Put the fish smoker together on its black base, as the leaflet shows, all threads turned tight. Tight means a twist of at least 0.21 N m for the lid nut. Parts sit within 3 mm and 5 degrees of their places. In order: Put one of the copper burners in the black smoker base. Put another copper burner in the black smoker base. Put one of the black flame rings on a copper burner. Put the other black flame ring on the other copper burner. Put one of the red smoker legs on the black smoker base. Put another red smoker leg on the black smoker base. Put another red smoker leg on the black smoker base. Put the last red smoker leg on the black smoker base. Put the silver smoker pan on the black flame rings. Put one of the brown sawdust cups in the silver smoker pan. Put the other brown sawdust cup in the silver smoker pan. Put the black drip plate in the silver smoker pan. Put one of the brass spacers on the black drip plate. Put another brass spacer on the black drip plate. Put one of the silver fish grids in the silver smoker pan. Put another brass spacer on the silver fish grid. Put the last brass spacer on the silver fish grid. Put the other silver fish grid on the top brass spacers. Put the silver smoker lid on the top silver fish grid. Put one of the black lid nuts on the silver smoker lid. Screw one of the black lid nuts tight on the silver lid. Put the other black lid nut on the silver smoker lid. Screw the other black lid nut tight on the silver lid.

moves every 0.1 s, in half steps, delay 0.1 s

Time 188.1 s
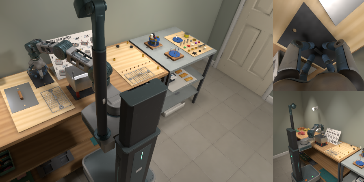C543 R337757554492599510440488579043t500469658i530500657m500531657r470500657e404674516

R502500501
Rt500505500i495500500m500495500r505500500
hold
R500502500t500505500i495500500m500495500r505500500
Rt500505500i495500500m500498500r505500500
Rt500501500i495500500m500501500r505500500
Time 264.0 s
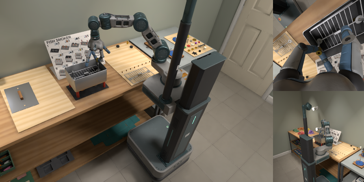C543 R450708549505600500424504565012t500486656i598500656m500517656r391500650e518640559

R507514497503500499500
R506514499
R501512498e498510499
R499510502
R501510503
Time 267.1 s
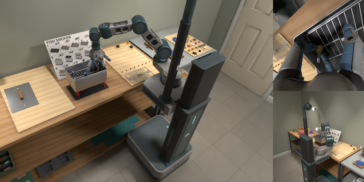C543 R450725549505600501424503565028t500477656i607500651m500524656r386500646e517644558

R502416511i510500492
R507420522i508500494r496500496
R516436546502502501500i506500495
R524456570503506502500
R529486591505508503500r499500499
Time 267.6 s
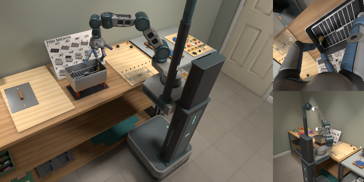C543 R452705554504600502424502565030t500476657i622500640m500524657r377500639e521638560

R533510600505508503500
R534526603505506503500
R535530601505506503500
R535530601505508503500
R535530601505508503500
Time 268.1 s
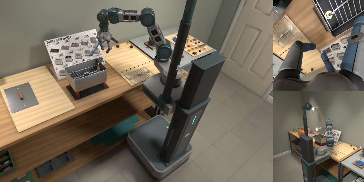C543 R461707579502600505429498570030t500476657i624500638m500524657r376500638e530635569

R535530601505508503500
R533532600505508503500
R533532600505508503500e523512539
R533532600504506505500
R535530601504506505500
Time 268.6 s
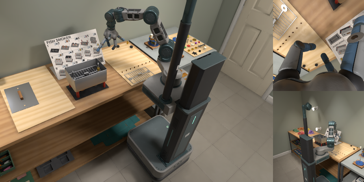C543 R469715606499600509434493575030t500476657i624500638m500524657r376500638e537636579

R533530600504508505500
R533532600504508505500
R535532601504508505500
R535532601505508503500
R532530602505508503500
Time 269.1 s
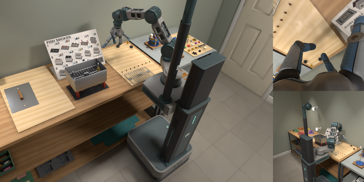C543 R478724633496599512440488579030t500476657i624500638m500524657r376500638e540640590

R531530599504506505500
R533532600504508505500
R535532601504508505500
R535532601504508505500
R535532601504506505500e511544553
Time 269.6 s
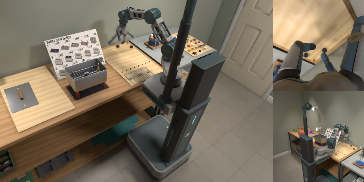C543 R487732661494599515446484582030t500476657i624500638m500524657r376500638e542647604

R533532600506508506500e510552554
R533532600506508506500
R531530599504506505500
R531530596504506505500
R529530588504506505500
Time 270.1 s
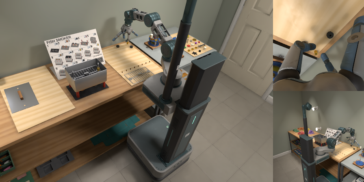C543 R496741687491598519452479585030t500476657i624500638m500524657r376500638e543661618

R521534566
R513536546503502502500
R504532524
R502522508
R499512502
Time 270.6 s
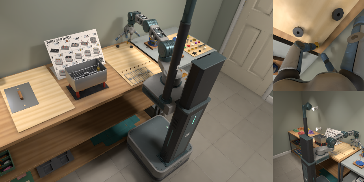C543 R501750703489597521455476586030t500476657i624500638m500524657r376500638e543677627

hold
R498500499
hold
hold
R500508500500502500500t500499500m500501500
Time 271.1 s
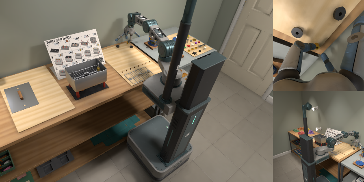C543 R501751703489597521455476586030t500476657i624500638m500524657r376500638e543677627

R502518501
R502526501
R500526500
R498520499
R500514500
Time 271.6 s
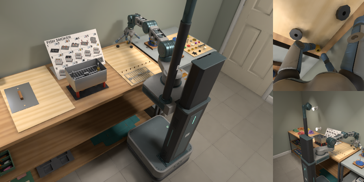C543 R502756704489597521456476586032t500475657i624500638m500525657r376500638e542679627

hold
hold
hold
R500500500
Rt500505500m500496500
hold
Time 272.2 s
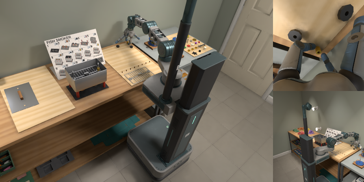C543 R501758704489597521456476586031t500475657i624500638m500525657r376500638e542680627

R500502500t500505500m500496500
Rt500505500m500495500
Rt500505500
Rt500505500m500495500
Rt500501500m500498500
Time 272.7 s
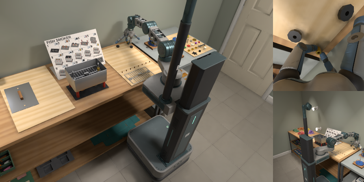C543 R501758704489597521456476586017t500483658i624500638m500519658r376500638e542680627

R500498500t500505497i499500501m500492496r501500501
R500492500t500510494i493500506m500483491r504500504
R501480498t500514492m500478487r507500506
R500468496i493500505r508500506
R497452479t500513493i493500505r507500505
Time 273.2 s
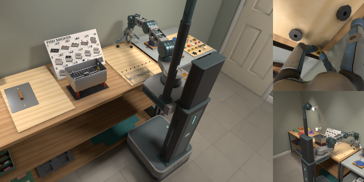C543 R502755703489597522456476586012t500485656i618500643m500516656r381500643e542679627

R492442457500498500500i493500505r507500505
R489446429500496500500i493500505r507500505e522414459
R489460407498494499500i493500505r507500505e524418449
R484468396497492498500i493500504r507500505e518426443
R478470395497490498500i493500504r507500504e511434443
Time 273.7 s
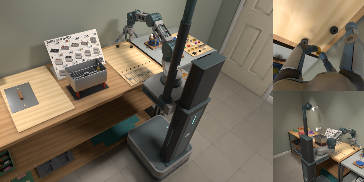C543 R499743687488597521453476585012t500485656i608500650m500516656r392500650e546660619

R472472396498492499500i493500504e506442442
R469472397498492499500i493500503e504450443
R467470397497492498500r503500502e499460447
R464470398497492498500i497500501r504500502e498466448
R460472400498492499500
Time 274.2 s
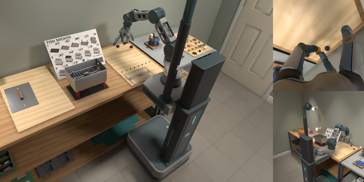C543 R491735659488597520447477581012t500485656i598500655m500516656r399500654e548645603

R457472401498492499500r501500500
R453470403497492498500r501500500
R452470405497490498500
R452472405498490499500
R449472405498492499500
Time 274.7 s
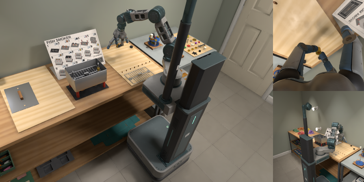C543 R479727633487598517440478577012t500485656i598500655m500516656r402500655e546638590

R448472407498492499500
R446472408498492499500
R446472408498492499500
R444470409500492500500
R442470410500492500500
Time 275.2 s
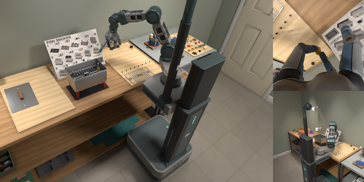C543 R465720608487598516434479573012t500485656i598500655m500516656r402500655e540635579

R442470410499492497500e461512465
R441472411498492499500e458512466
R442474413498492499500
R439476410500492500500
R438478408500490500500
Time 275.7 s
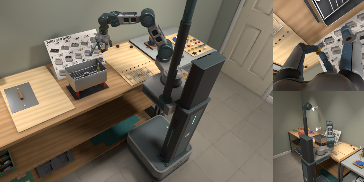C543 R450712584487598514429481568012t500485656i598500655m500516656r402500655e530637569

R440480409500490500500
R441482411500492500500
R439484410500492500500
R440486409500492500500
R441484407500492500500
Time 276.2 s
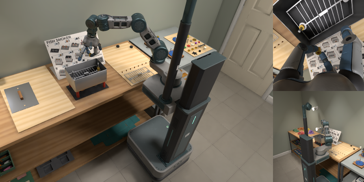C543 R433707560486598512424481562012t500485656i598500655m500516656r402500655e515640556

R442484405500492500500
R442486405500492500500
R446486410500492500500
R462490430500494500500
R477494454502496501500
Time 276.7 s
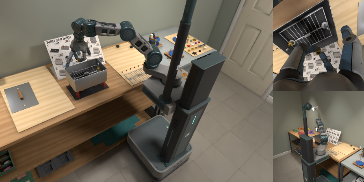C543 R418704536486598510419483556012t500485656i598500655m500516656r402500655e498645535

R484496473501496503500
R484498473
R482498469500498500500
R482502465500498500500e483512434
R483516460502496501500
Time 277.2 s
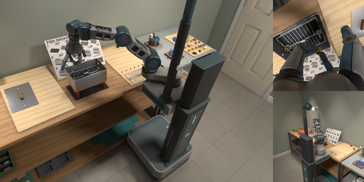C543 R414703527485598509418482554012t500485656i598500655m500516656r402500655e492647522

R485526469
R488524485e498502499
R495516492e508488510
R500506496e506488509
Re502496504
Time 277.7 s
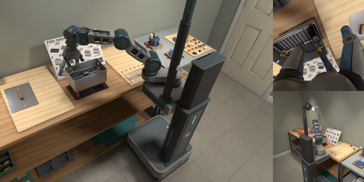C543 R411708521485598510417481553012t500485656i598500655m500516656r402500655e490649516

hold
hold
hold
hold
hold
R501498503
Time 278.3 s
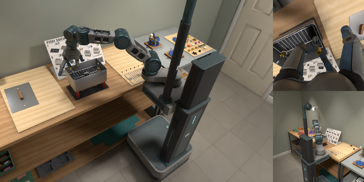C543 R411708521484598510417481553012t500485656i598500655m500516656r402500655e491648517

hold
hold
R500500500
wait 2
R502500501499500497500
R503504499499500494500e480528480
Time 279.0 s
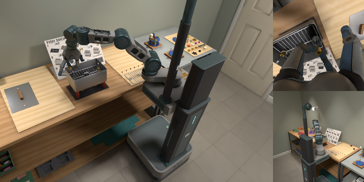C543 R411708521485598510417482553012t500485656i598500655m500516656r402500655e491648517

R502506497499500494500e483528482
R503504495498500496500e494512494
hold
R503500502
hold
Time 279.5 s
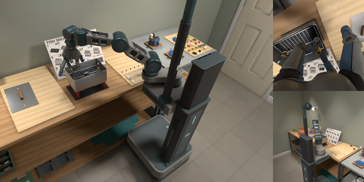C543 R411709521488599508417485553012t500485656i598500655m500516656r402500655e488653514

hold
R502502504e511484509
R504504500e521472516
R504506500
R501508498
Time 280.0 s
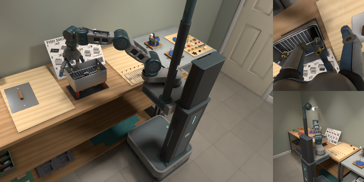C543 R412710521488599509417485553012t500485656i598500655m500516656r402500655e490650516

R500510500
R500508500
R499506502
R500508500
R500506500
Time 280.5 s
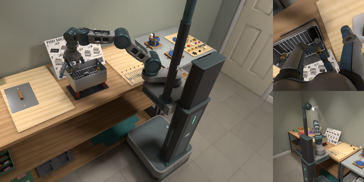C543 R412712521488599509417485553012t500485656i598500655m500516656r402500655e491648517

hold
hold
R500514500
R500530500
R502546501
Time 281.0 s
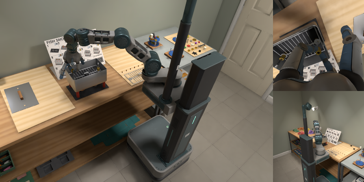C543 R412715521488599509417485553012t500485656i598500655m500516656r402500655e491648518

R502552501
R503548499
R503540499
R503526499
R500516500
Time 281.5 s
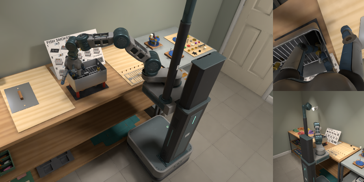C543 R412727521488599509417485553012t500485656i598500655m500516656r402500655e490648519

hold
hold
hold
Rt500509495m500484491r501500500
Rt500503499m500494498r501500500
Rt500499500m500501500r499500500
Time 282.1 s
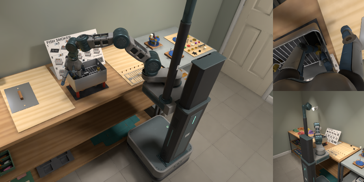C543 R412728521488599509417485553012t500485656i598500655m500517656r403500656e490649519

R502496501t500497500m500503500r499500500
R500486500t500495500m500504500
R500468500t500492500i512500494m500506499r488500493
R500444500t500494501i518500490m500505500r483500490
R502424501i515500491r482500489
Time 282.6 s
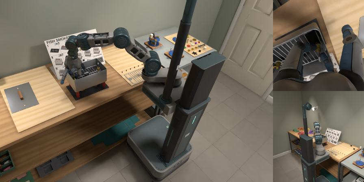C543 R412724521488599509417485553026t500478657i604500653m500523657r396500652e490648519

R510418507i514500490m500501501r485500489
R522426517t500499500i511500491r490500492
R542442534501498498500
R563460550499496497500r497500497
R577480562498496496500i502500498
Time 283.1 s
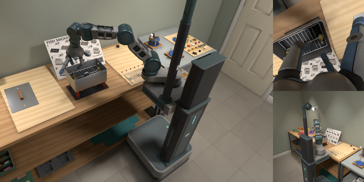C543 R418705526488599509416485552030t500475657i622500640m500525658r378500640e496643520

R583492566498496496500
R585498567499496494500r499500499
R585498567499496494500
R587500568497496493500
R585500567496496495500
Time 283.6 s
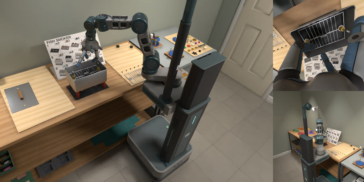C543 R440703543490599507414488549030t500475657i624500638m500525658r376500638e516629531

R585498567498496496500e563484520
R585498567499496494500
R584498566499496494500
R584498569499496494500
R586498570499496494500
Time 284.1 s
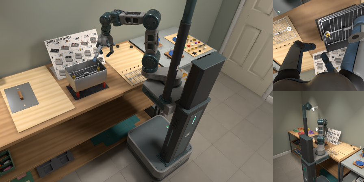C543 R463703561493600504411492545030t500475657i624500638m500525658r376500638e533625537

R585500567497496493500
R584500566496494495500
R584498566498496496500
R585498567499496494500
R584498566499496494500
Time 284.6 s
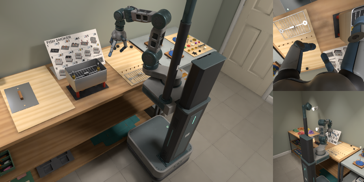C543 R486703579496600502409496541030t500475657i624500638m500525658r376500638e548624540

R580500564498496496500
R573500560498496496500
R559498548
R545500537499498497500
R532500523
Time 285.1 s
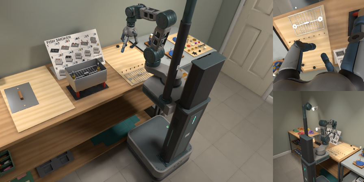C543 R505703594499600500408499538030t500475657i624500638m500525658r376500638e555625543

R521500516
R509498508501500498500
hold
hold
hold
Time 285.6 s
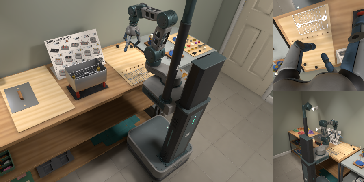C543 R509703597500600500407500537030t500475657i624500638m500525658r376500638e557625544

Rm500501500
Rt500490503i496500503m500510503r504500503
Rt500468507i487500511m500532507r513500511
Rt500449504i477500516m500554503r523500516
Rt500448497i475500515m500556497r525500515
Rt500464494i481500510m500540494r519500510
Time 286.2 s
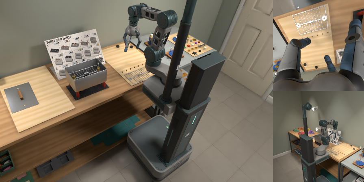C543 R509703597500600500407500537091t500443664i612500648m500554664r388500648e557625544

Rt500481494m500521494
Rt500493498m500508497
Rt500498499
hold
B499500496
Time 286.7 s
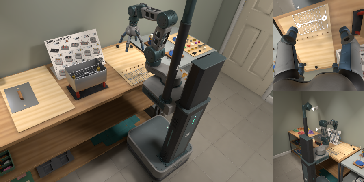C543 R509703597500600500407500538160t500407658i594500658m500593658r406500658e557625544

B496500489
B493500480
B491500472
R502500501 B489500464
B486501457
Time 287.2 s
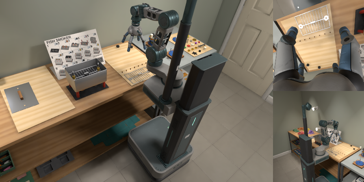C543 R514703599500600500409500542160t500407657i594500658m500593658r406500658e559625544

B483501450
B481501445
B479501440
B478501434
R502500501 B476502428
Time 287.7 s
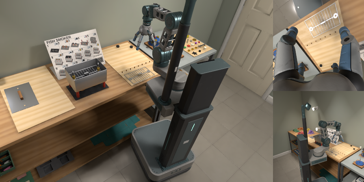C543 R536703604500600500419500559160t500407657i594500658m500593658r406500658e570625541

B475502424
R502500500500502500500 B474502422
B473502420
B472503417
B471503416
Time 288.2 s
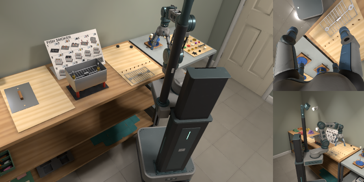C543 R570703604500600500439500580160t500407657i594500658m500593658r406500658e584625534

B471503418
B472503420
B473503421
B474502424
B474502427
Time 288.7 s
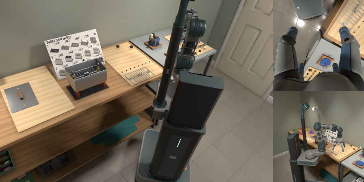C543 R605703592500600500468500595160t500407657i594500658m500593658r406500658e597625522

B475502429
B477502432
B479502438
R498500501 B480502444
B482502450
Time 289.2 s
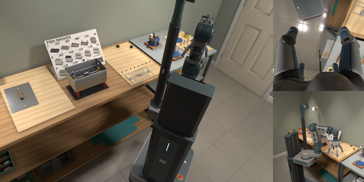C543 R631703574500600500494500600160t500407657i594500658m500593658r406500658e604625508

B485501456
B488501463
B490501469
B492501475
R498500501 B494501483
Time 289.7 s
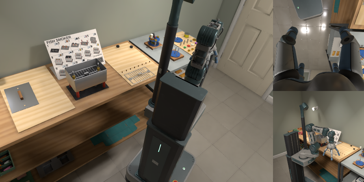C543 R644703561500600500510500600160t500407657i594500658m500593658r406500658e607625500

R498500501500498500500 B497501492
R499500501 B497501500
B491501508
B482501517
B472500529
